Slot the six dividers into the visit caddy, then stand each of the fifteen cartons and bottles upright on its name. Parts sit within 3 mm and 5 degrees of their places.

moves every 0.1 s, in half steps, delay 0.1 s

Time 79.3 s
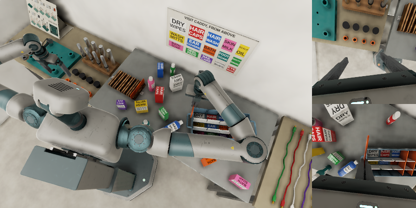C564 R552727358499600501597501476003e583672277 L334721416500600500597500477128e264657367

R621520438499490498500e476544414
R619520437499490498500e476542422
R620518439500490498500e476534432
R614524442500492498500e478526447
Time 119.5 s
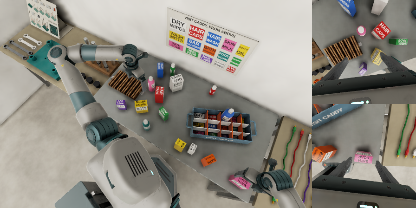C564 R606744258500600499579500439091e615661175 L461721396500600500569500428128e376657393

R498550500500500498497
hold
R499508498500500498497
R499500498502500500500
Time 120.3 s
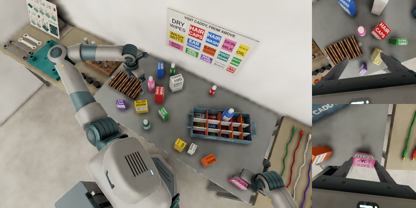C564 R606751258500600500579500439079e616663176 L461721396500600500569500428128e376657393

R499498498500500500497
hold
R499496498 L497500497500498500497
R498478500 L483506487497490503500
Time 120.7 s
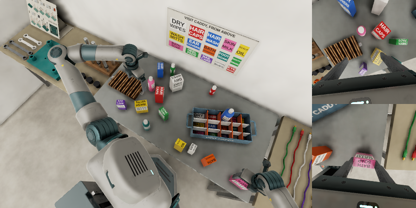C564 R606751258500600500579500439079e616663176 L461721396500600500570500428125e376657393

R498456501 L463518476492476508497e484534496
R488424514500496500500 L436532459484458513500e467558485
R479406528500494500500 L415544446478444515497
R462402552500488500500 L400550438473436516500
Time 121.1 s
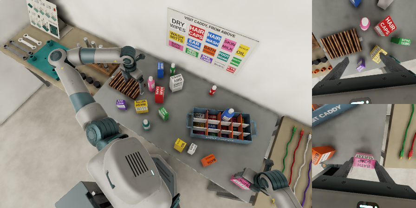C564 R605741260500600500580500440079e616659176 L452726390495599492583500444119e371666390

R451410570500486500500e518434583 L399552435470432513497
R442418582500482500500e519428604 L408552438470436511500e422578431
R441424586500482500500 L423550446473444508497e428564426
R439428588500480500500 L442542459482460506500
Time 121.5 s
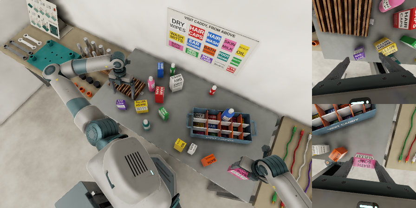C564 R596726273500600500586500448079e619648192 L436736379495596472598499480113e357680378

R438438590500480500500 L464532472489474503497
R435454595500480500500 L481520485493486502500
R432472600500480500500 L490512491496492501497
R429492604500478500500e492468640
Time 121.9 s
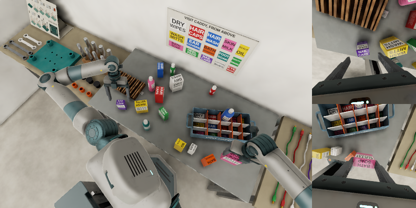C564 R585717290501600499591499459079e619639214 L431740376498594466600500493107e352684372

R429506604502478500500e486478639 L497502497500500500497
R429516602502478500500
R430522600502478500500 L499498498500500500497
R432526600502478500500
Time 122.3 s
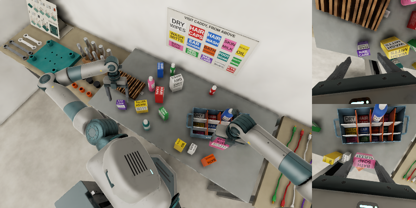C564 R572719308501600499596499472079e616636238 L430741376498594466600500493101e352685372

R432528598502478500500 L501498496500500500497
R438532590502480500500e467518615
R448536576502484500500e467520599 L501498496500500500497
R465536551502490500500e477522568
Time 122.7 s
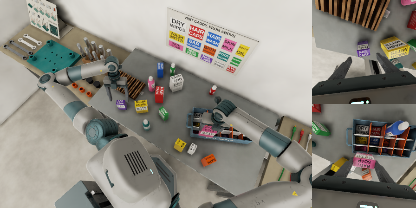C564 R561725325501600499599499484079e611638259 L431741376498594466600500493095e352684372

R478532530502494500500e487522542 L499496496500500500497
R491522512502496500500e495516521
R495514503 L501496496502500500497
R498506500 L500498498
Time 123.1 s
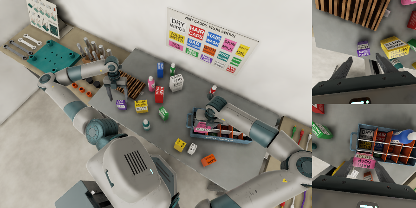C564 R558730329500600500599500487079e609641265 L431741376497594466600500493089e352685372

L500498498500500500497
hold
L499498498500500500497
hold
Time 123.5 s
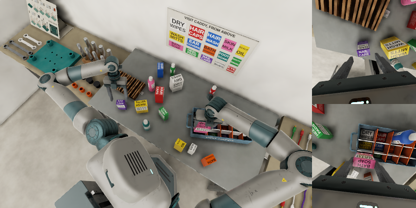C564 R558731329500600500599500487079e609642265 L431741376497594466600500493083e352685372

L499498498500500498497
hold
L500498498500500500497
R501496496
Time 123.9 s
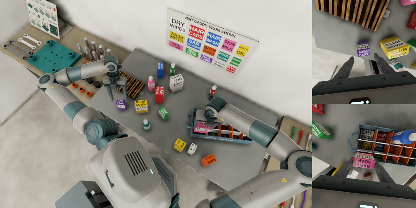C564 R558731329500600500599500487079e609642265 L430741376498594466600500493077e352685371

L501498496500500500497
hold
L499498496500500500497
hold
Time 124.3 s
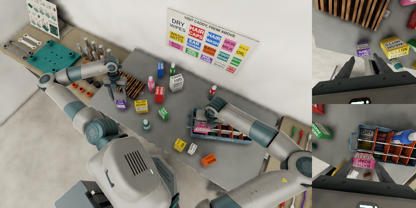C564 R558731329500600500599500487079e609642265 L431741376498594466600500493071e352685372

hold
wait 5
R501514496
R501532494
R501558494
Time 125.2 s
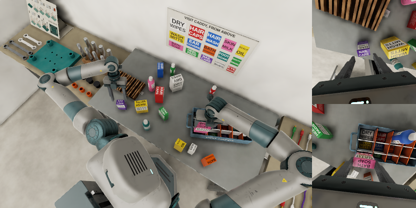C564 R558732329500600500599500487079e609643265 L430741376498594466600500493071e352685372

R501574496 L500500498
R501576496 L500512498502498500500
R499568498 L500528498502496500500e496486499
R499546498 L499544496500496500500
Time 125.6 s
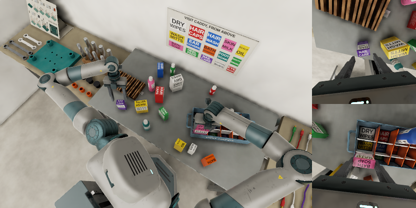C564 R558745329500600500599500487079e610651267 L431742376498594466600500494071e352684371

R499528498 L499550496500498500497
L500542498
R501504496500500500512 L500528498500500498497
L500512498500500498497
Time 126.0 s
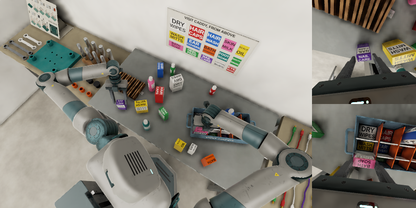C564 R558750329500600500599500487079e611654268 L431750376498594466600500495067e352683372

L501504496500498500497
R499498498 L500500498502500500497
L500498498502500500497
L500498498500500500497
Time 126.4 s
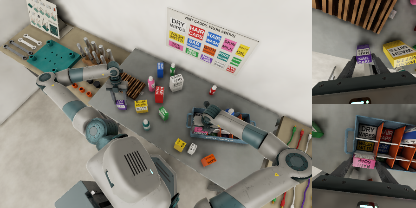C564 R558750329500600500599500487091e611654268 L431752376498594466600500495061e351683371

L500496498500500500497
L500498498500500500497
L499498498500500500497
L499498496500500500497
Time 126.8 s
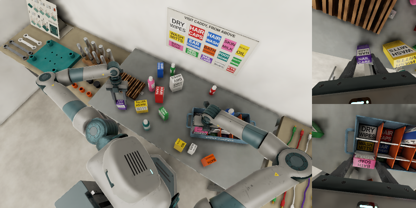C564 R558750329500600500599500487091e611654268 L431751376498594466600500495055e352682372

L499498496500500500497
hold
R500494498 L500494498500500500497
R500476498 L500476498
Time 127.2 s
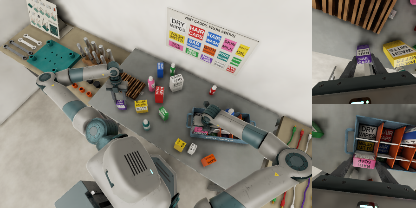C564 R558750329500600500599500487091e611654268 L431751376498594466600500495054e351682371

R500450498e495464495 L505452497
R501410496 L519416490500500500497
R502384492 L534390486
R513382474500504500500 L555372479
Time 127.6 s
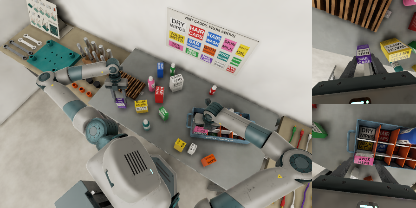C564 R558737329500600500599500487091e610645265 L433740375499594466600500496054e353681374

R527400451500508500497 L573368473500502500500
R549434413500516502500 L597388467
R566462385500522502497e539480368 L617414459500502500500
R580480363500526500500e541492345 L635450454e628410590
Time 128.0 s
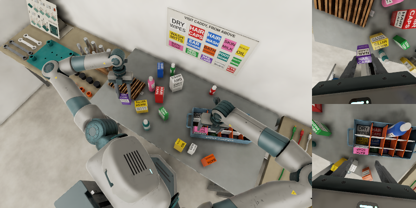C564 R565724317500600500598500479085e614638249 L449720371498594466600500495054e367670387

R584484356498528500497e534500333 L645474448500502500500
R582486354498528500500e525510325 L649492449
R582486354498528500497e515520318 L651498447499502498500
R582486354498528500500e503530315 L653502448499502498500
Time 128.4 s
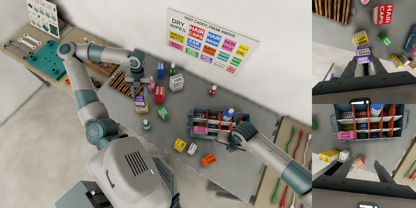C564 R580721292500600500593500463079e620639218 L474717362497594467600501493054e393654401

R582488356498528500497e490538316 L655502448
R574492368498526500500e482542333 L655502448
R564496384498522500497e477546360 L655502448499502498500
R546502415498516500500e479538402 L655504450
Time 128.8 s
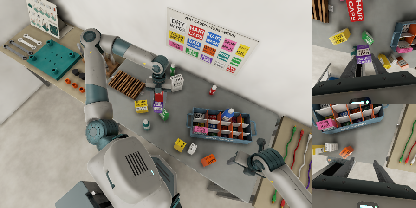C564 R594720269500600501586501449073e617646187 L501717353496594466600501492054e425644407

R531508444498510500497 L655506450
R518510468 L654506452500502498500
R509508482498504500500 L654504452e668492470
R502504490 L654504452e661494460
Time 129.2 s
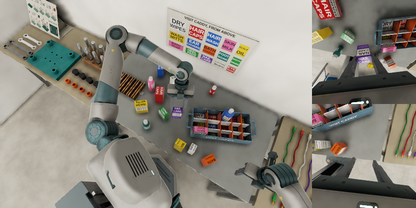C564 R598721261500600500583500445070e615651178 L528718345495594466600501490054e455641405

R499500496 L655504450e654502452
L652504452501502496500e648508444
L652504452e644512435
L652504452
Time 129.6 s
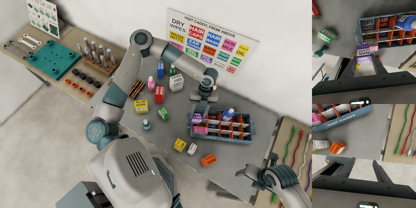C564 R599722260500600500583500444070e615651177 L555719336495594466599501489054e482641395

L652508454500502498500
L652518454
L647530456
L630540460501500496500e610548408
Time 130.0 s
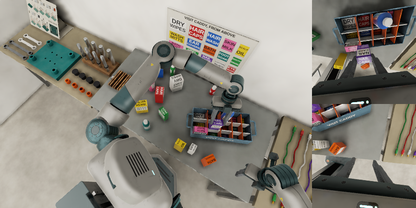C564 R599722261500600500583500444070e615651178 L582721328494594466599502488054e506647380

L605544469501500496500
L571540481
L544534490
L523524498
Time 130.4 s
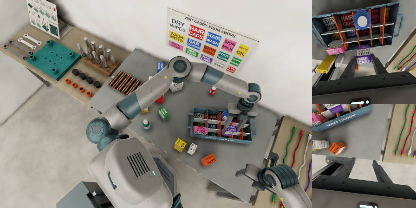C564 R599722260500600500583500444070e615651178 L597728323495594466599501487054e518654369

L511516499500500498500
L504508501
hold
L498498501500500498500
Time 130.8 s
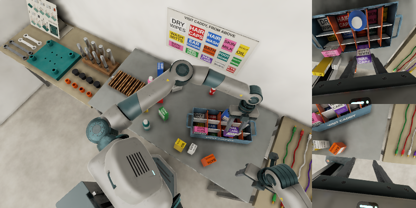C564 R599722261500600500583500444070e615651178 L599731323495594466599500487054e520656368

hold
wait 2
L498498500
R496498501
R493498502
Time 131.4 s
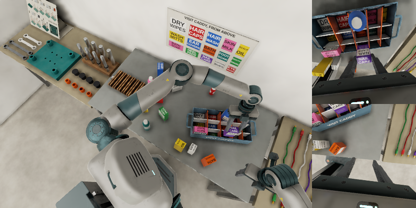C564 R599722261500600500583500444070e615651178 L599731323496594466599500487054e519656368

hold
hold
hold
hold
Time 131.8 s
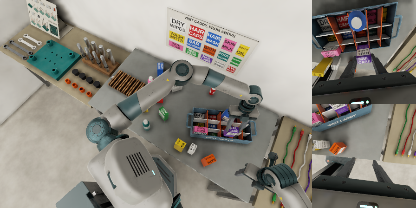C564 R598722261500600500583500444070e615651178 L599731323496594466599500487054e519656368

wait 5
L496514501
L494532500
L494560500
L496576501
L496578501
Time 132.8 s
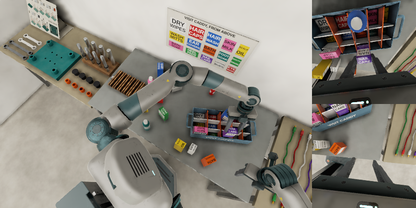C564 R598722261500600500583500444070e615651178 L598738323496594466599500487054e520661368

L496568499
L496546499500500500500
L496530499
hold
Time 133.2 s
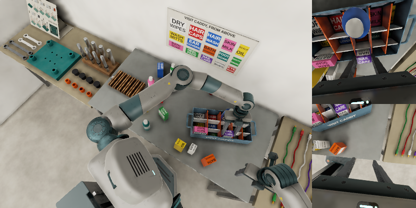C564 R598722261500600500583500444070e615651178 L598749323495594466599500487054e521667368

L498504500500500500513
hold
hold
L496498499
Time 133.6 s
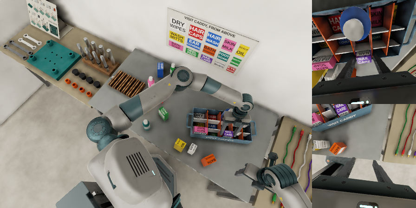C564 R598722261500600500583500444070e615651178 L598750323495594466599500487067e521668368

L496494499
L496476501
R493498502 L496450501e499468498
R479498511 L496416501
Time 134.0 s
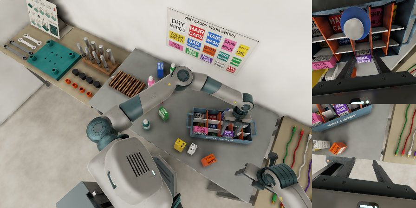C564 R598722261500600500583500444070e615651178 L598747323495594466599500487067e520666368

R459500523 L489394503
R432504541 L464400512500498500500
R410506556e521460598 L434424523500496500527
R395508566e521454623 L402456535500494500500
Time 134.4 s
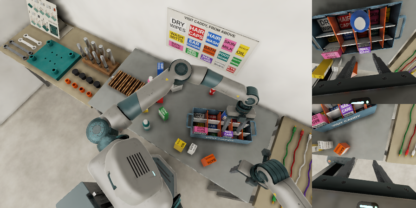C564 R589723267500600500583500444070e617647188 L594731324496594467599500488081e515655373

R389508571e517456636 L382480545498494500500
R387508571e509458646 L371496546498494500500
R388508569 L369500546498494501500
R388508567 L369500546500494502500e391484574
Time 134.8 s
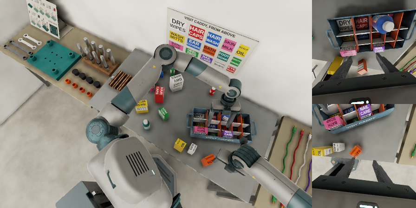C564 R570724279500600499583499444070e619638214 L573729332498594466600499492094e497649388

R388508567 L369500546500494502500e388484567
R386508568 L369500546500494502500e384486562
R386508568 L367500547500494502500e379490556
R387510571 L367500547500494502500
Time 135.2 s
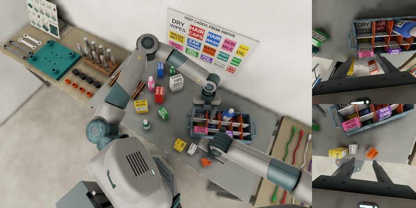C564 R550726291500600499583499444070e614632243 L550729340499594466600499496094e476646399

R390510569 L369502547500494502500
R398512563 L371500546500494502500
R410514554e440500615 L371500546500494502500e364506532
R434516539 L371500544500494502500e362506523
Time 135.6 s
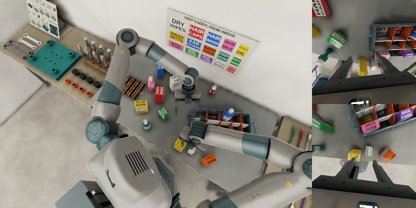C564 R532728303500600499583499444070e603631268 L528730349501594466600500500094e452646407

R454518526 L372500542500494500500
R474514512 L372500542501492502500
R486510505 L372500542501492502500
L371500544501494502500e348530491
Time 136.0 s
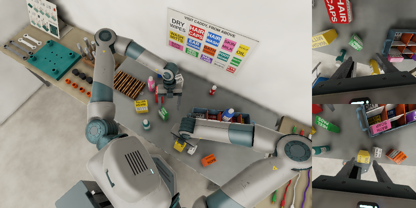C564 R526731306500600499583500444070e598632276 L505730357502594466600499505094e426649409

L371500544500494502500e346532480
L371500544500494502500e347538470
L373500545500494502500e349548460
L380506542501494502500e359552454
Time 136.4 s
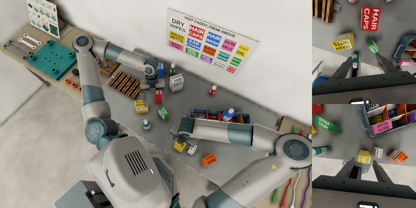C564 R526731307500600500583500444070e598632276 L482730365504594465600499509094e397656403

L394510537
L421518528501496502500
L450524518
L473522510
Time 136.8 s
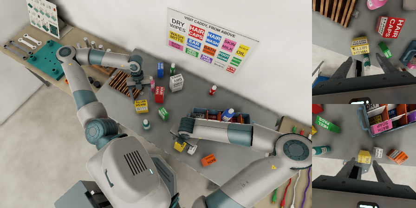C564 R526731307500600500583500444070e599632276 L467733370505594466599499512094e380664396

L487516503
hold
hold
hold
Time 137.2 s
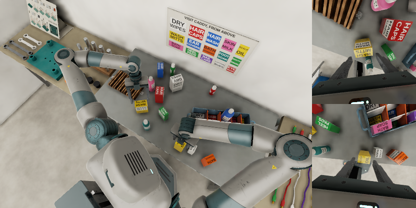C564 R526731307500600500583500444070e599632276 L465735371504594466599500512094e378665395

hold
L500498498
R501500496
hold
L500498498
R501498496
hold
L500498498
hold
R501506496
R501520496500498500500
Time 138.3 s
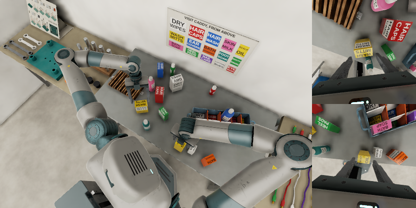C564 R526731306500600500583500444070e599633276 L466735371504594466599500512094e378665395

R501538496
R501552496
R499552498502500500497
R499538498
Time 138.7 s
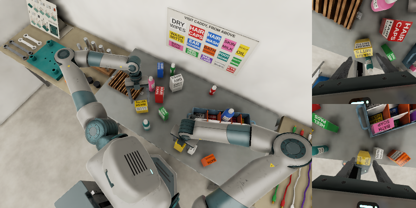C564 R526738306500600499584500445069e599639279 L466735371504594466599500512094e378665395

R499522498500500498497
hold
R501502496500500500497
hold
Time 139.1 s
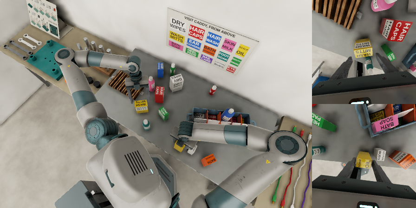C564 R526742306501600500584499445061e599641280 L466735371504594466599500512094e378665395

R501498496502500500497
hold
R499498498500500500497
hold
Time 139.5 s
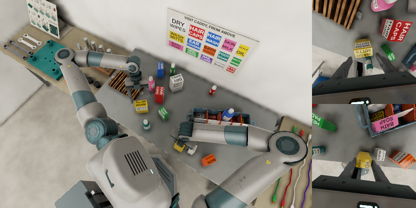C564 R526742306500600500584500445055e600641280 L466735371504594466599500512094e378665395

R499500498500500500497
hold
R501500496500500500497
hold
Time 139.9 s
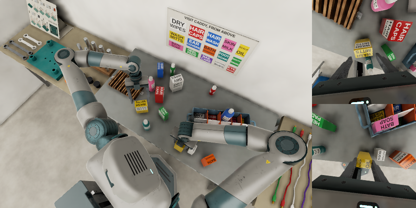C564 R526742306500600500584500445054e599641280 L466735371504594466599500512094e378665395

R501488496500500500500
R500468498
R506438501500496500500e499450473
R514408503500492500500
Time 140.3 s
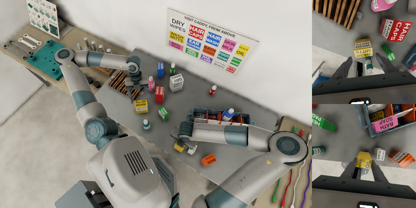C564 R526740306500600500584500445054e599638278 L466735371504594466599500512094e378665395

R525386508500486500500
R538380512500478500500
R559392521500468500500
R581416531500456500500
